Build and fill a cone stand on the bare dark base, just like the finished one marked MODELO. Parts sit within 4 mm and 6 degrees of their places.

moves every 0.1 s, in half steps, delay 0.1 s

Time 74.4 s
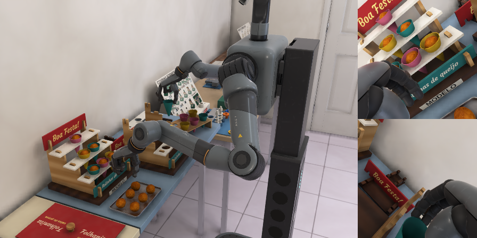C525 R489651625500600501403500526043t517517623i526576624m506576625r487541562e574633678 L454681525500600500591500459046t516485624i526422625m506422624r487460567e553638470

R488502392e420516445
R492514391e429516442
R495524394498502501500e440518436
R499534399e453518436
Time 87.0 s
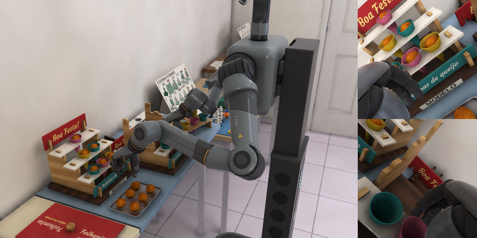C525 R494680594499600503404498529046t517515623i526578624m506578624r487541561e559635668 L454681525500600500591500459046t516485624i526422625m506422624r487460567e553638470

Rt500496500i500503500m500504500
Ri500503500r500500502
Rm500502500r500499504
Rr500499504
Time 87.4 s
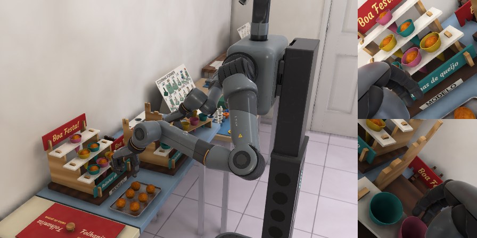C525 R494680594499600503404498529053t517512623i527582624m506582624r487541563e559635668 L454681525500600500591500459046t516485624i526422625m506422624r487460567e553638470

hold
Rr500500502
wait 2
R500484500
R503468503t500499500i500501500m500501500
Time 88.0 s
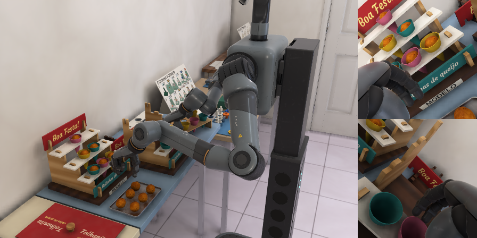C525 R494680594499600503404498529054t516511623i527582624m506582624r487540567e558635668 L454681525500600500591500459046t516485624i526422625m506422624r487460567e553638470

R512460521
R520460546
R531462572500498500500e547466562
R537466589e568454576
